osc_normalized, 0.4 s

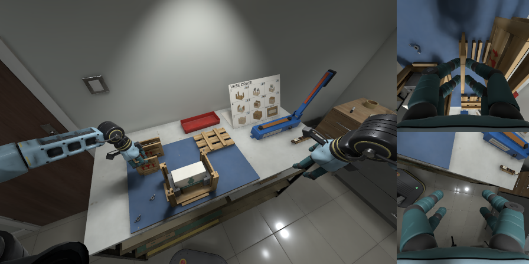R 433 -311 311, 37 -8 -93, 67 -67 32, 67, tips 18 -42 131, 19 41 131, -19 42 131, -19 -41 131. L 454 329 131, 10 -18 -98, 87 50 0, 1, tips 19 9 129, 19 -9 130, -19 -9 131, -19 9 131. Base. Camera 133 12 712, 68 10 -72, 14 -99 0

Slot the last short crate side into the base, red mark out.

[0.000, 0.000, 0.000, 0.000, 0.000, 0.000, -0.20, 0.000, 0.000, 0.000, 0.000, 0.000, 0.000, 0.000, 0.000, 0.000, 0.000, 0.000, 0.000, -0.008, -0.015, 0.424, 0.001, 0.003, -0.050, 1.00, 0.000, 0.000, 0.000, 0.000, 0.000, 0.000, 0.000, 0.000, 0.000, 0.000, 0.000, 0.000, 0.000, 0.000, 0.000]
